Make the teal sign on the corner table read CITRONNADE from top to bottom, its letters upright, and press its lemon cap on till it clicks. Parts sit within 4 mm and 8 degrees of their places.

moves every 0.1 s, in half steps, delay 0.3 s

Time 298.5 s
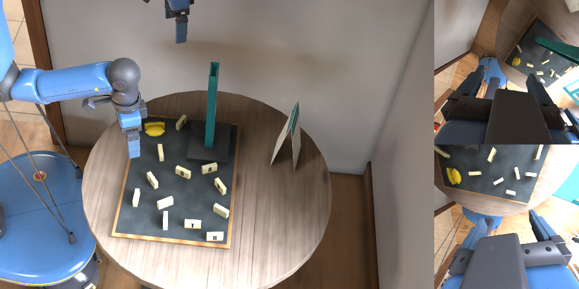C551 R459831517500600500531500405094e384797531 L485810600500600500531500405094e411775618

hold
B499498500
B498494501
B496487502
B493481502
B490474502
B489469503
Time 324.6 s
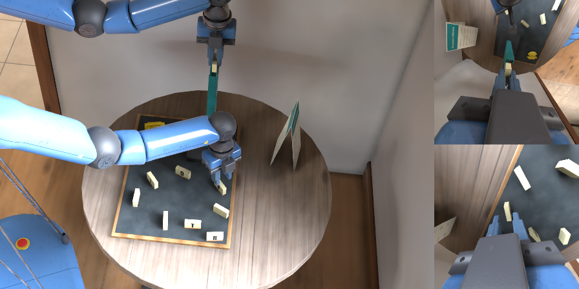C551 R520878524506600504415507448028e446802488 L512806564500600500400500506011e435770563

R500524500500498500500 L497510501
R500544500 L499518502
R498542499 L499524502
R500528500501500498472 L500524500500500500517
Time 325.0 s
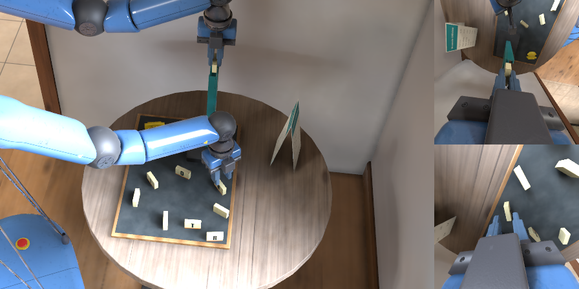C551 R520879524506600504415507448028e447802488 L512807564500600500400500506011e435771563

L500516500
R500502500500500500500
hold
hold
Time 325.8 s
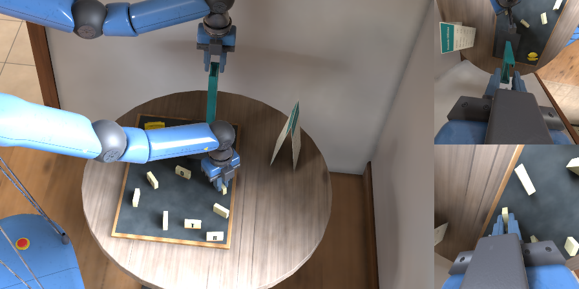C551 R520887524506600504415507447011e450798489 L512812565500600500400500506028e434773563

R500450500 L480476506499490467500
R505430498500502500500 L452498505496480470500
R512414497500504500500 L430522506492474473500
R519400497499510502500 L424548495489468484500
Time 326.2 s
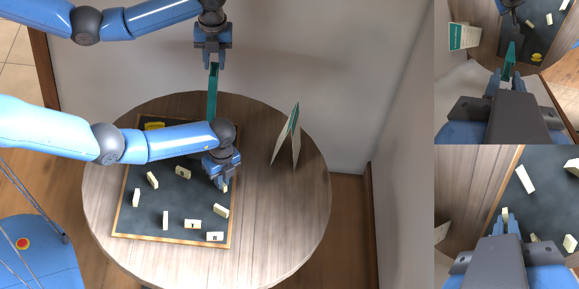C551 R520882524506600504415507447011e447802488 L511809565514599500401514503028e428785563

R527386499498518504500 L429578473486462503500
R531376505500524504500 L443602451483458519500
R529374513500526504500 L462612437485456530500
R520374524498526504500 L479614432487454534500
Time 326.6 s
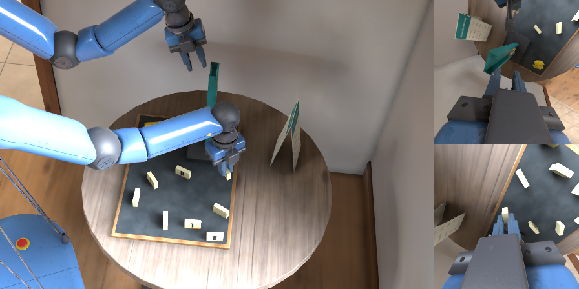C551 R523862523506600503413507452011e449800488 L497815564530595499406529481028e411805562

R511376540499526502500 L492612429492454529500
R498382556502526501500 L501612433494454519500
R485388570503526497500 L510612437496454509500
R475402583508528492500 L513612445497454503500
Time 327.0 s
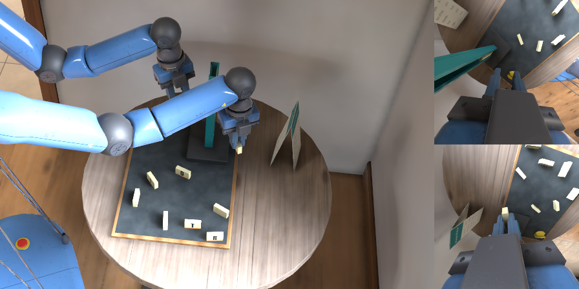C551 R529834527504600502405504470011e456789493 L490840551510599496415507448028e408807557

R465416596512528488500 L515612456496452498500
R454438600511524490500 L513596471497458497500
R443460601507522499500 L508568486500470496500
R447484582500516511500 L504536495500482496500
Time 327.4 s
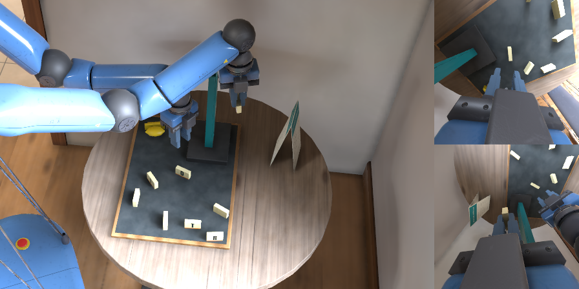C551 R525812543509599505401509491011e456782503 L492865538504600496437499422028e410805552

R464504548489508519500 L503512499499492497500
R480512520488502519500
R490510507493500510500
R495506502496500505500
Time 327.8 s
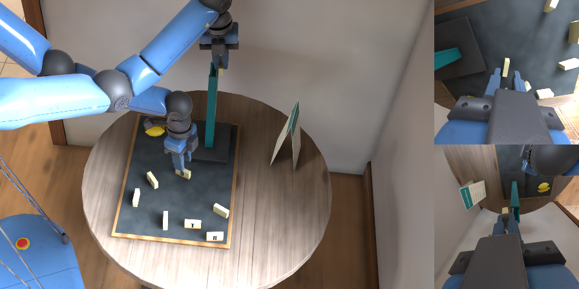C551 R514805562507600506400507505011e453775513 L493878535507600496454500411028e412804550

hold
R498498499500500500500
hold
R500500500
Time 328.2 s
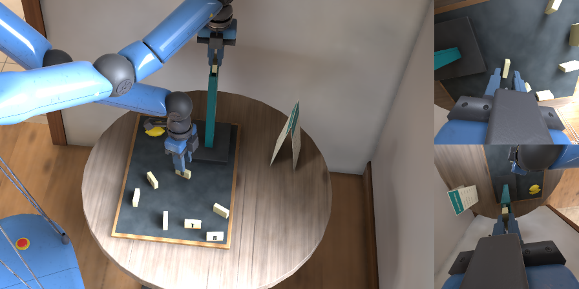C551 R512807564500600500400500505011e453770515 L494878535507600496455500411028e412804550

R500504500 L500514500
R500512500 L500536500
R500520500 L500542500
R500526500 L502534501
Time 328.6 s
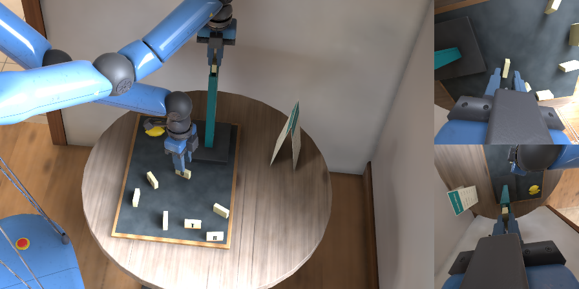C551 R512807564500600500400500506011e453771515 L494878535508600496455500411028e412804550

R500522500500500500517 L502520501500500500472
hold
hold
L498500499
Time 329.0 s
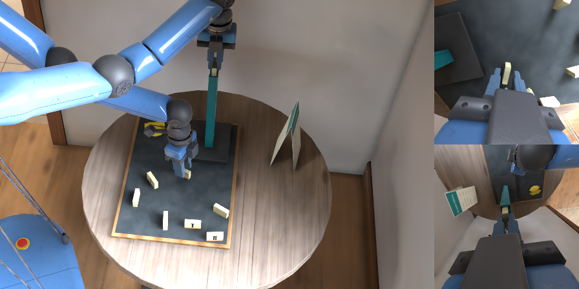C551 R512811564500600500400500506011e453772514 L494886535507600496454500411028e416800550

L498500499
hold
R504490495 L498488499
R511474490500496500500 L500468500
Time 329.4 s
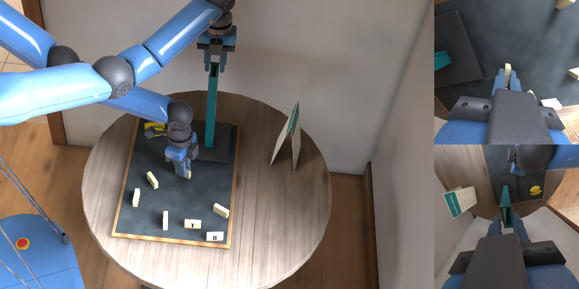C551 R512812564500600500400500506028e453773514 L494887535507600496454500411011e415800550

R530474467500484500500 L499438506500502500500
R557494435500468500500 L492410518500508500500
R568518410500458500500 L486394531500518500500
R565536397500452500500 L483390545500532500500
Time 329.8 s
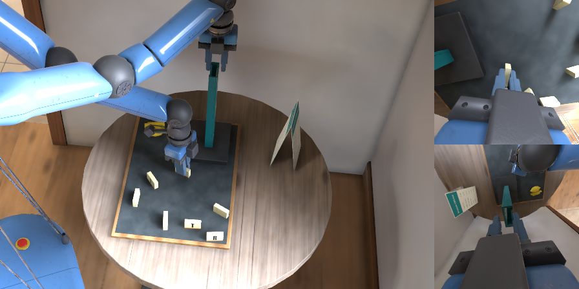C551 R514809563500600500400500502028e455770513 L494882535507600496454500411011e412803550

R553552394500448500500 L484390556501544498500
R537564394501448498500 L487392560502550496500
R524572395501448498500 L493390560501550492500
R510578397500448500500 L500388559503550484500
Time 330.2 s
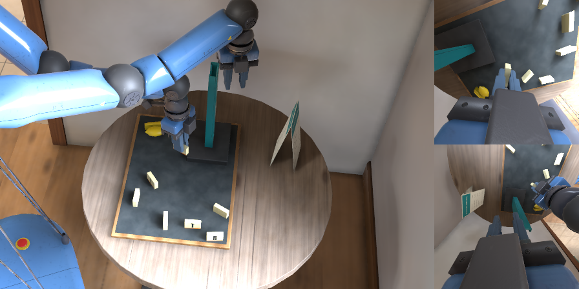C551 R528814543500600500405500470028e461773501 L491859543508600494439500421011e407809555

R499580402500448500500 L512388558506552476500
R490586404498446499500 L524388556509552469500
R480590406498446499500 L537388549512550468500
R471592411500448500500 L551392538514548473500
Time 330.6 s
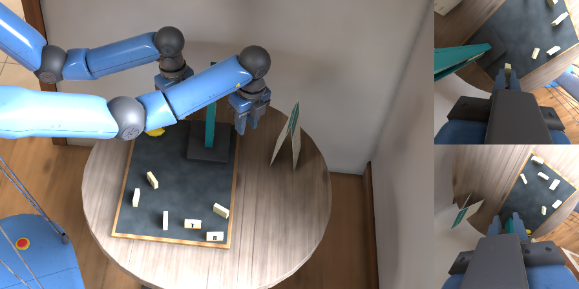C551 R532830520500600501423500436028e459788488 L490835555515599492415509449011e408808561

R465592419500450500500 L565406526515544487500
R463588429500452500500 L575434509513540506500
R463584436500454500500 L573458497509532519500
R463582445498456499500 L545486491504518530500
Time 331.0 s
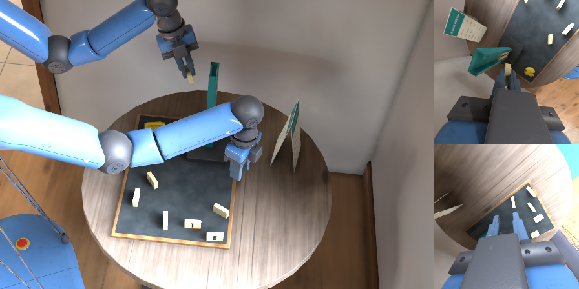C551 R528850500500600501454500411028e450802477 L499812565532595492406530485011e417799566

R464578454498458499500 L518506493501506538500
R469566467500464500500 L505512493499502532500
R479550482500470500500 L500506496498500519500
R490530493500480500500 L499504497500500509500
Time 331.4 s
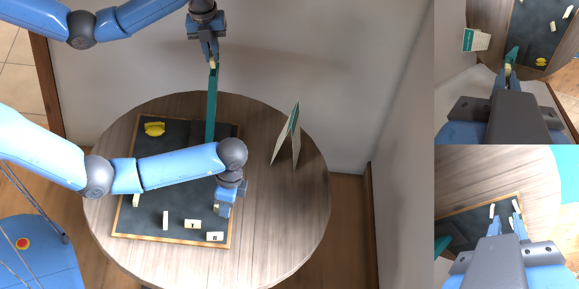C551 R520869487500600500487500401028e440812470 L511805565512599492401513505011e432777566

R496510498
L500500500500500500500
hold
hold
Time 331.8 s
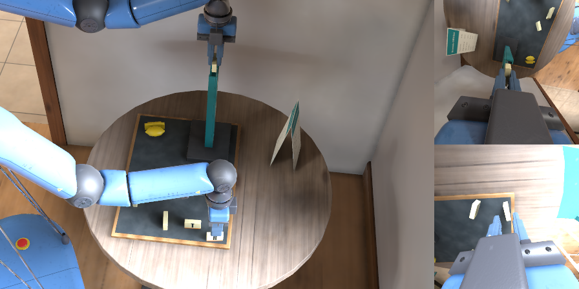C551 R516878483500600500506501400028e438814469 L512806564499600492400499506011e435769565

R500500500
hold
L498498499
R500498500
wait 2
